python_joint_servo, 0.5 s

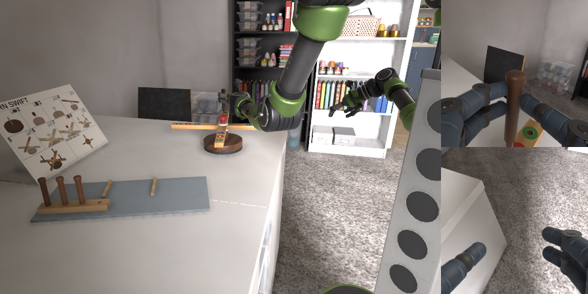R joints 31 -16 126 51 -82 63, 482 -330 145, 68 -18 -71, -26 -97 0, 59, tips 0 -39 145, 12 37 146, -12 37 146. L joints -13 25 62 88 -25 3, 827 32 198, 100 3 -7, 2 -100 -1, 11, tips 0 13 144, 12 -14 146, -12 -14 146. Torso joints 588. Base. Camera -390 728 511, 81 -45 -37, -49 -87 -1
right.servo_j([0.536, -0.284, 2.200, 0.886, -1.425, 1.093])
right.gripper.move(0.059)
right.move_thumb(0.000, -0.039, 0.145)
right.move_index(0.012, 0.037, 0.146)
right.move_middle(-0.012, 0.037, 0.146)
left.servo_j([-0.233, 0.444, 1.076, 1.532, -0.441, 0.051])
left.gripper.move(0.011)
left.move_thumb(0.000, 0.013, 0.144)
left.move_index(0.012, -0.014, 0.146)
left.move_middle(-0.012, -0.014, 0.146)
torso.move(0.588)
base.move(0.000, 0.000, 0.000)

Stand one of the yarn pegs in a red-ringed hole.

right.servo_j([0.538, -0.284, 2.200, 0.889, -1.425, 1.092])
right.gripper.move(0.060)
right.move_index(0.012, 0.038, 0.146)
right.move_middle(-0.012, 0.038, 0.146)
left.servo_j([-0.246, 0.492, 0.975, 1.640, -0.447, -0.069])
left.gripper.move(0.000)
left.move_thumb(0.000, 0.005, 0.141)
left.move_index(0.012, -0.006, 0.144)
left.move_middle(-0.012, -0.006, 0.144)
